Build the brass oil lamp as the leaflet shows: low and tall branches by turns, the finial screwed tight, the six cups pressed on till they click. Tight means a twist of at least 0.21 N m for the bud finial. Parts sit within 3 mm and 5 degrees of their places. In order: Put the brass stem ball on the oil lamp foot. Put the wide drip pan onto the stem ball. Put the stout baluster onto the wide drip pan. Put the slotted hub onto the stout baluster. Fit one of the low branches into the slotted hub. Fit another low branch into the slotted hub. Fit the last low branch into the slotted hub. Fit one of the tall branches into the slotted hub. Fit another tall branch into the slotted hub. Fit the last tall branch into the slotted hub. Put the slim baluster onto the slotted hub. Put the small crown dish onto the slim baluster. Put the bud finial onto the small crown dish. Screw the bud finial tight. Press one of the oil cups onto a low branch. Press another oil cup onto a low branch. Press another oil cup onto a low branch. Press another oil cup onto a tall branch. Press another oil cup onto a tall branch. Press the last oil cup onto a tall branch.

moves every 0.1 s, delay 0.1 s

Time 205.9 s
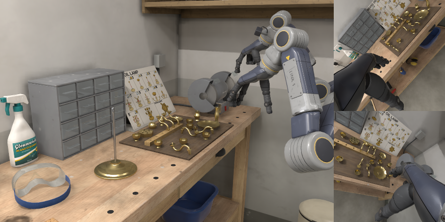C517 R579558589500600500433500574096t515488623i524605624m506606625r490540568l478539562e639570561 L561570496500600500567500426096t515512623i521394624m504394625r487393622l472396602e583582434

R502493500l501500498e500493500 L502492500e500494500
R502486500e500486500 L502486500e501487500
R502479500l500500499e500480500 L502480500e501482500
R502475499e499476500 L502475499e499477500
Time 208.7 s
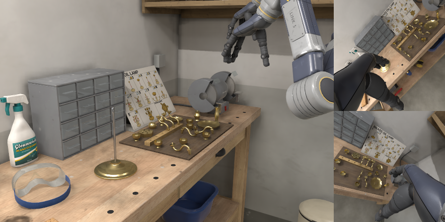C517 R561522585500600500428500569096t515488623i524605624m506606625r490540566l479539560e619535560 L550534491500600500572500431096t515512623i521394624m504394625r487393622l472396602e573547429

B543534541
B547537544
B550540547
B552542549
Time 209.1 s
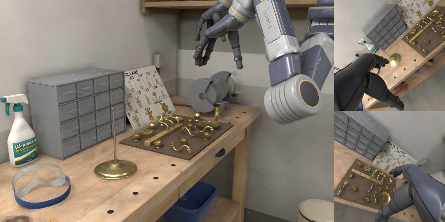C517 R526522571500600500420500560096t515488623i524605624m506606625r490540566l479539560e586535554 L527534477500600500580500441096t515512623i521394624m504394625r487393622l472396602e558547418

B553543550
B554542550
B553541550
B550540548
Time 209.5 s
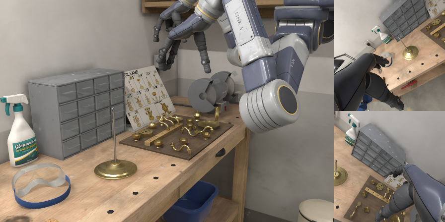C517 R487522550500600500411500546096t515488623i524605624m506606625r490540566l479539560e549535542 L502535457501600500589500454096t515512623i521394624m504394625r487393622l472396602e543547403

B547538544
B544534540
B539530537
B533526532
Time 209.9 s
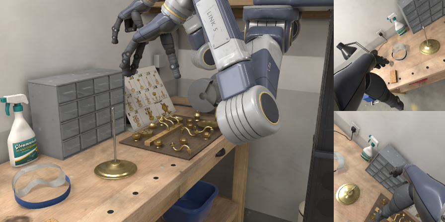C517 R456522526500600501406500534096t515488623i524605624m506606625r490540566l479539560e520535528 L484535436501600500594500466096t515512623i521394624m504394625r487393622l472396602e532547389

B527521525
B521515519
B514510513
hold
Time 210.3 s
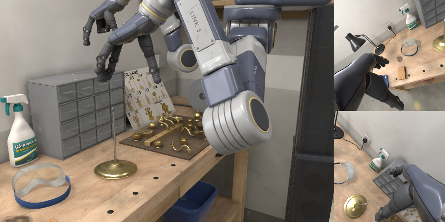C517 R441522512500600501404500527096t515488623i524605624m506606625r490540566l479539560e507535520 L475535424501600500596500473096t515512623i521394624m504394625r487393622l472396602e527546382

hold
hold
hold
hold
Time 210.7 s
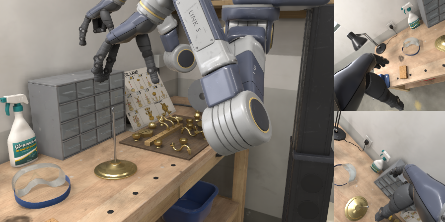C517 R442522512500600500404500527096t515488623i524605624m506606625r490540566l479539560e507535520 L476534424500600500596500473096t515512623i521394624m504394625r487393622l472396602e527546382

L498501499
hold
hold
hold
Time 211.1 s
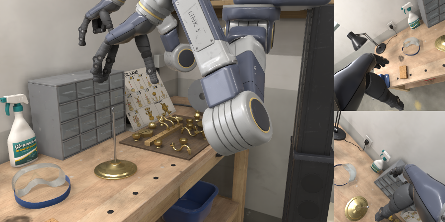C517 R440522511500600500404500527096t515488623i524605624m506606625r490540566l479539560e507535520 L474535424501600500596499473096t515512623i521394624m504394625r487393622l472396602e527547382

hold
R503506509t500502501i500496501m500498500
R503515518t500510501i500486501m500489500
R505524530t500511501i500486501m500488500
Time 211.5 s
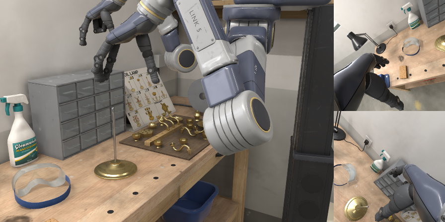C517 R441524514500600500404500527096t515489623i524603625m506605625r490540566l479539560e507538522 L475535424500600500596500473096t515512623i521394624m504394625r487393622l472396602e527547382

R508529540t500514501i500489500m500488500
R511533547t500512500i500490500m500488500
R512535550t500512500i500496500m500488500
R513536550t500505500i500496500m500495500
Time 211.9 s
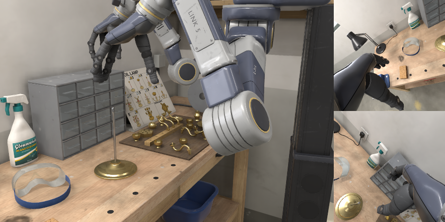C517 R444538532500600500404500527067t515505625i524586626m506589625r490540566l479539560e511553531 L475535424500600500596500473096t515512623i521394624m504394625r487393622l472396602e527547382

R512535550t500504500i500497500m500496500
R512535550499499500500t500508500i500495500m500497500r500501499l500500499
R512535550497498501500t500502500i500498500m500498500r500501500l501500500
R513535550495498501500t500509499i500496499m500495499r500500499l500500499
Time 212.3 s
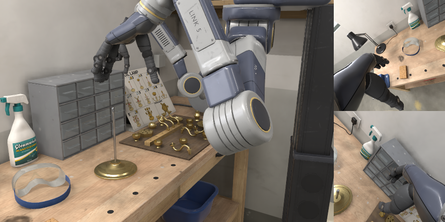C517 R448554554500600499403500526054t515513625i524582626m506583625r490540566l479539559e519566542 L475535424500600500596500473096t515512623i521394624m504394625r487393622l472396602e527547382

R513535551494497502500t500498500i500501500m501500500r500500501l500500501
R514536551494496502500i500501500
R515536550494497502500t500495500m500502500
R515536549494497502500
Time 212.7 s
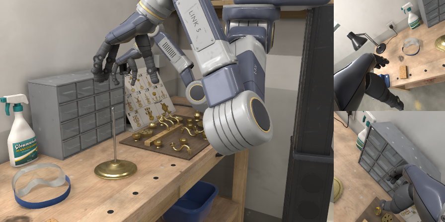C517 R453570576498599490402500521054t515513624i524582625m507582625r490540566l478539560e528573550 L475535424500600500596500473096t515512623i521394624m504394625r487393622l472396602e527547382

R516536549493496502500
R517536549493496501500
R518536549493496501500e502499518
R519536549493496502500
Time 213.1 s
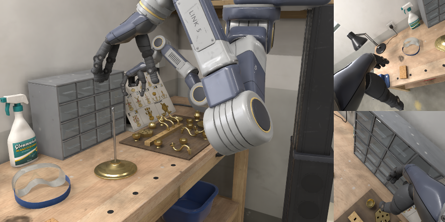C517 R460586597497598479401501515056t515511624i524582625m506582625r490540566l478539560e531575558 L475535424500600500596500473096t515512623i521394624m504394625r487393622l472396602e527547382

R521536547493496502500
R522536547494497501500
R522536546494497501500
R522536543495497501500
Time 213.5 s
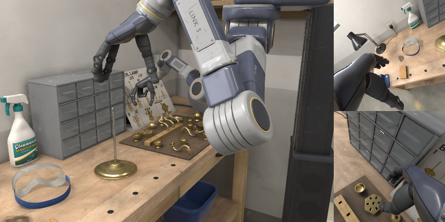C517 R468602617497595468400500509056t515511624i524582625m506582625r490540566l478539560e532571571 L475535424500600500596500473096t515512623i521394624m504394625r487393622l472396602e527547382

R520535539496497501500
R515530529497498500500
R509524517498499500500
R505517507499499500500
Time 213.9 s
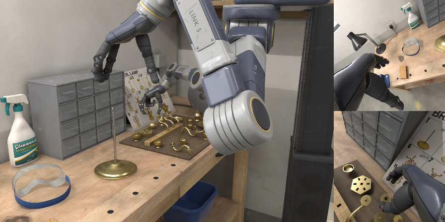C517 R475616632498592462400500505056t515511624i524582625m506582625r490540566l478539560e533565585 L475534424500600500596500473096t515512623i521394624m504394625r487393622l472396602e527547382

R502510501
R501504499500500500500
hold
hold
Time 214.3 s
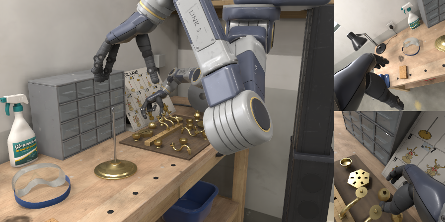C517 R475620633498592461400500504056t515511624i524582625m506582625r490540566l478539560e534564587 L475535424500600500596500473096t515512623i521394624m504394625r487393622l472396602e527547382

hold
hold
hold
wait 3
R501506499t500506500i500495500m500495500
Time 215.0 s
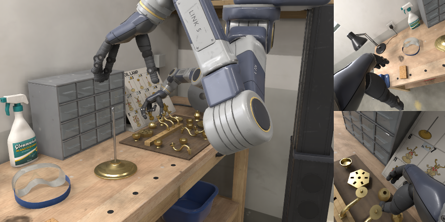C517 R475620633498592461400500504056t515511624i524582625m506582625r490540566l478539560e534565586 L475534424500600500596500473096t515512623i521394624m504394625r487393622l472396602e527547382

R500512498
R500516498t500506500i500495500
R500516498t500504500i500495500m500496500
R501514499t500504500i500495500m500496500
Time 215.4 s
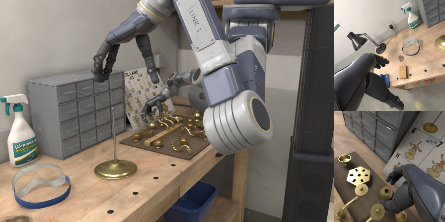C517 R475627632498592461400500504044t515517624i524577626m506577625r490540566l478539560e535564588 L475534424500600500596500473096t515512623i521394624m504394625r487393622l472396602e527547382

R501511500i500495500m500496500
R501506500t500503500i500495500m500496500
Rt500503500i500495500m500496500
Rt500504500i500495500m500496500
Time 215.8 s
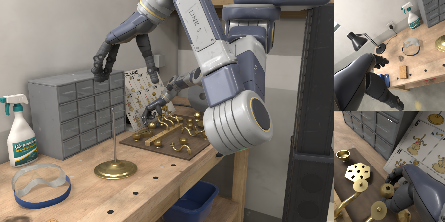C517 R475630633498592461400500504035t515521624i524571626m506572625r490540566l478539560e535564589 L475534424500600500596500473096t515512623i521394624m504394625r487393622l472396602e527547382

Ri500499500m500496500
Rt500499500m500496500
Rt500505499i500496499m500499500l501500499
Rt501514497i499490498m500495498r500500497l501500497
Rt501520495i499489497m500493497
Rt501518496r500500497
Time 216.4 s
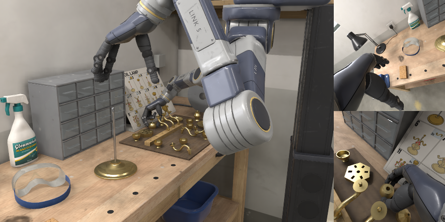C517 R475630632498592461400500504031t516523624i524569626m506569625r490540565l479539558e535564589 L475534424500600500596500473096t515512623i521394624m504394625r487393622l472396602e527547382

Rt501518496i498489498m500492498r500500497l501500497
R501498500t501519496r500500497
R501492500t501519495i498489497m500492497r500500497
R501483499t501520495m500491497r500500497l500500498
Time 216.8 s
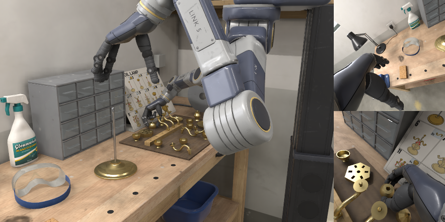C517 R475630632498592461400500504029t515524624i524568626m506569625r490540561l479539555e535564588 L475535424500600500596500473096t515512623i521394624m504394625r487393622l472396602e527547382

R498470498i499490497l500500498
R496458494t502519495r500501497l500500498
R493454482t502521494i498490497m500489496l500501498
R491456469t503524493i498489497
